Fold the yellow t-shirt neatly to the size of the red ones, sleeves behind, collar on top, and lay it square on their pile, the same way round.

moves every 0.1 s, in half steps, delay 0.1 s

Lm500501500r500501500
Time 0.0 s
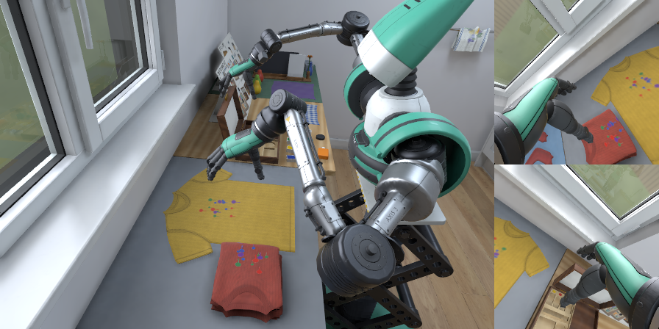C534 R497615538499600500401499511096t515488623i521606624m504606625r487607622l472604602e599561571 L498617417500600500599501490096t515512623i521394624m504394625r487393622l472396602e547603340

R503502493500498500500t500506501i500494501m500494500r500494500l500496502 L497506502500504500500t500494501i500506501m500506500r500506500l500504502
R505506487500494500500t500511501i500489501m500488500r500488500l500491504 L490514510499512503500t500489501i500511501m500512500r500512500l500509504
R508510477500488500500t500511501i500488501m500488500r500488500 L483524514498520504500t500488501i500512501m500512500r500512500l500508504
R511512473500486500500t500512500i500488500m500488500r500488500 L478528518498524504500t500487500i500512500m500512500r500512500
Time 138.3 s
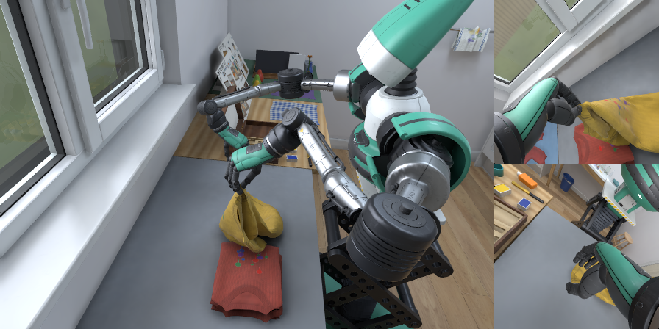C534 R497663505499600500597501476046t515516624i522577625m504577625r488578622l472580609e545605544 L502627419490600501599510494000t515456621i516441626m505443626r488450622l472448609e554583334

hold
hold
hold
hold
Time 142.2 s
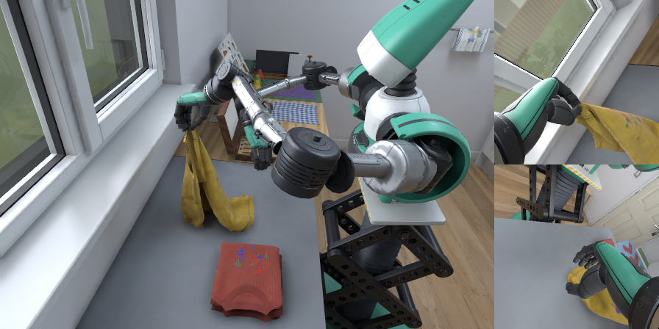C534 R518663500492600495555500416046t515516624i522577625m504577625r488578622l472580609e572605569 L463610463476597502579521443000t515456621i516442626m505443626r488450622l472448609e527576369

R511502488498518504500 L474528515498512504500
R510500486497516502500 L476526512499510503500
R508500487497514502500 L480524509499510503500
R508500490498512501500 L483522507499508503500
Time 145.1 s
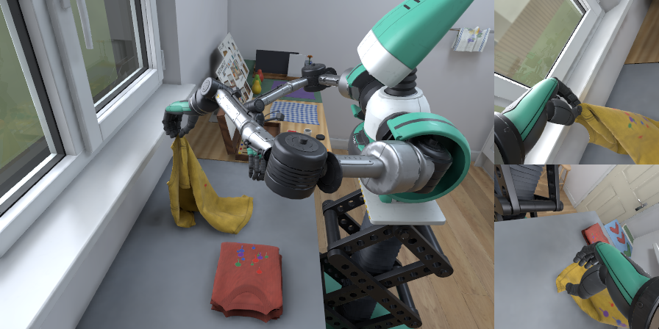C534 R514664483489599497528500404048t515516624i521578625m504578625r488579622l472581609e567607565 L456618466474596503572522434000t515456621i516442626m505443626r488450622l472448609e525580373

R472510434500518500500
R472510434500518500500
R472510434500520500500
R473512436500520500500
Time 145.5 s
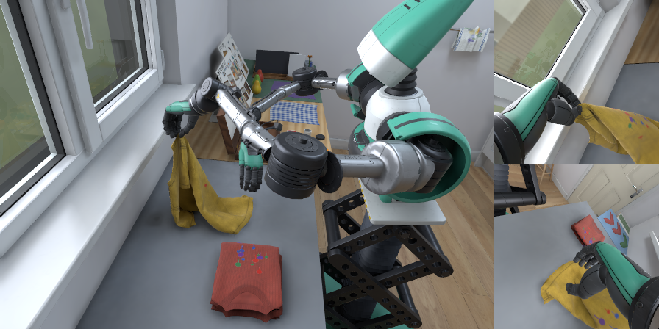C534 R509666471489599498517500401048t515516624i521578625m504578625r488579622l472581609e558609558 L456618466474596503572522434000t515456621i516442626m505443626r488450622l472448609e525580373

R472514439499520498500e462506459
R473516441499518498500e464504459
R475518442499518498500
R478520447500518500500
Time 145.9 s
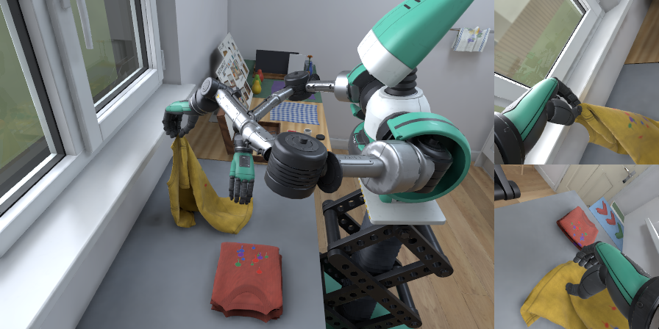C534 R503670459491600500503500400048t515516624i521578625m504578625r488579622l472581609e550611549 L456618466474596503572522434000t515456621i516442626m505443626r488450622l472448609e525580373

R479520452500516500500
R479520456500516500500
R483518461499514498500
R486518466499512498500
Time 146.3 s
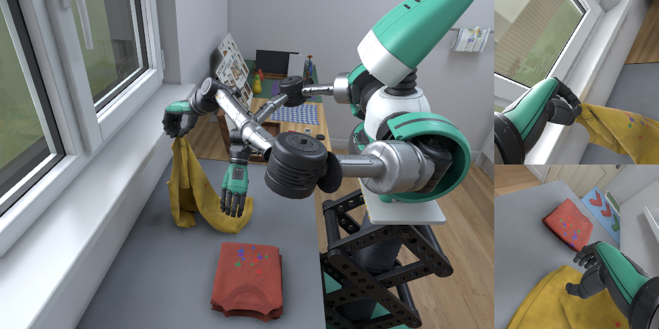C534 R498674449492600501491500400048t515516624i521578625m504578625r488579622l472581609e546613541 L456618466474596503572522434000t515456621i516442626m505443626r488450622l472448609e525580373

R489514474500510500500
R494508485
hold
R500500500
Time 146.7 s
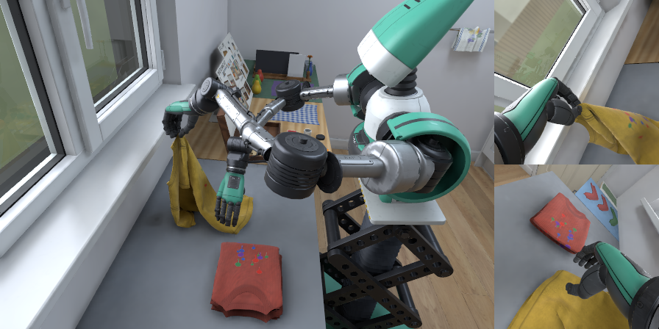C534 R496677444493600501486500401048t515516624i521578625m504578625r488579622l472581609e544614538 L456618466474596503572522434000t515456621i516442626m505443626r488450622l472448609e525580373

hold
Rt500503500i500497500m500497500r500497500l501496500
R500508500499502498500t501504500i500498500m500499500r500496500
R498518501t501513498i500494499m500497499r500497500
R498526501499500498500t500502500i500499500m500499500e499506496
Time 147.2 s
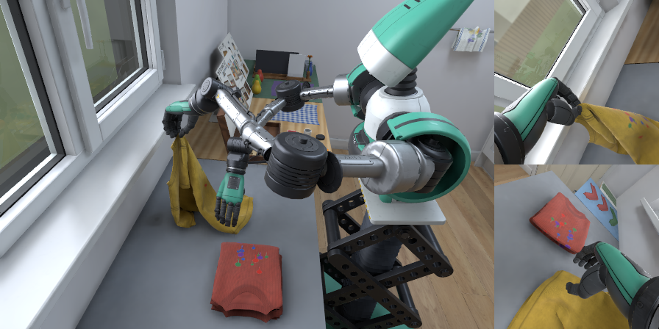C534 R496678444493600501485500401043t515519624i521576625m504577625r488576622l473578609e544616537 L456618466474596503572522434000t515456621i516442626m505443626r488450622l472448609e525580373

R498530501501500497500t500508499i500495500m500496500
R500532500499500496500t500495501i500501501m500499501
R500532500
R500528500499500498500
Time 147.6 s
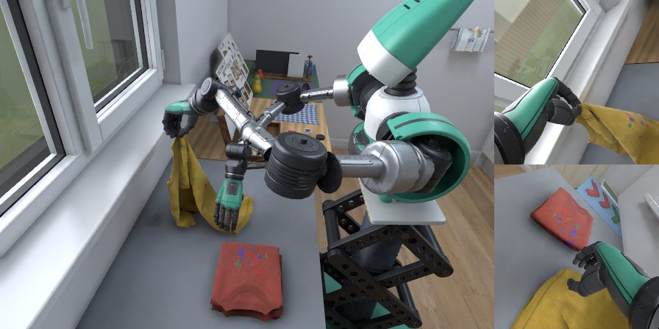C534 R496684444496600500485500401035t515523624i521573625m504574625r488575622l473577609e544618536 L456618466474596503572522434000t515456621i516442626m505443626r488450622l472448609e525580373

R498522501
R500514500
R500504500500500500500
hold
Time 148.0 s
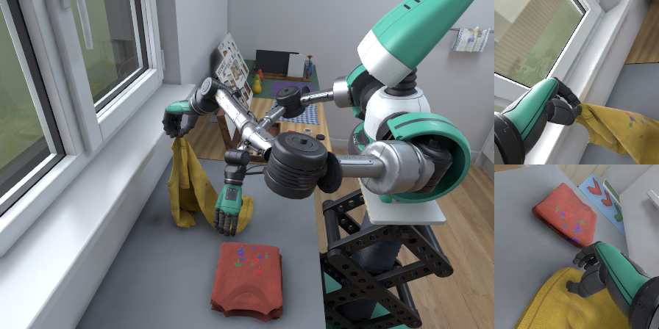C534 R496688444496600500485500401040t515520624i521574626m504574626r488575622l473577609e545620535 L456618466474596503572522434000t515456621i516442626m505443626r488450622l472448609e525580373

hold
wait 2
R500502500
R500506500
R500506500
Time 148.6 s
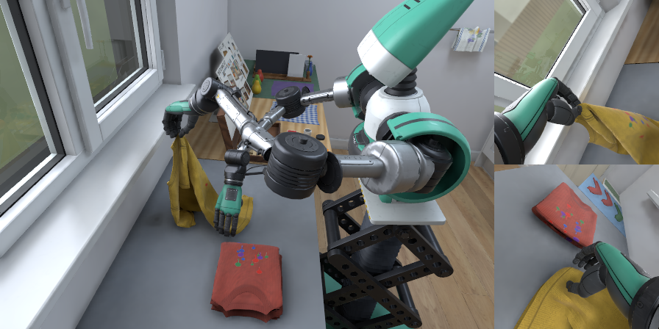C534 R496689445496600500485500401040t515520624i521574626m504574626r488575622l473577609e545620535 L456618466474596503572522434000t515456621i516442626m505443626r488450622l472448609e525580373

R500506500
R502506499
R502508499
R500508500
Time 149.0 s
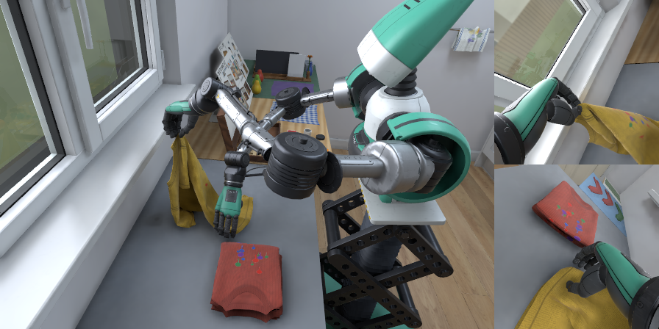C534 R496690444496600500485500401040t515519624i521574626m504574626r488575622l473577609e545621534 L456618466474596503572522434000t515456621i516442626m505443626r488450622l472448609e525580373

R500506500
R501506502
R501508502
hold
L500500500
R501506502
hold
Rt499500500
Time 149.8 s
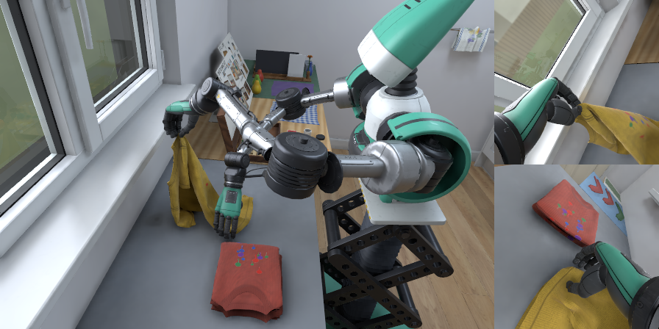C534 R496690444496600501485500401040t515519624i521574626m504574626r488575622l473577609e545621534 L456618466474596503572522434000t515456621i516442626m505443626r488450622l472448609e525580373

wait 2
Rt500505500i500494500m500494500r500495500l500494500
hold
Ri500494500m500494500r500495500l500494500
Rt500504500i500494500m500494500r500495500l500495500
Rt500504500i500494500m500494500r500495500l500495500
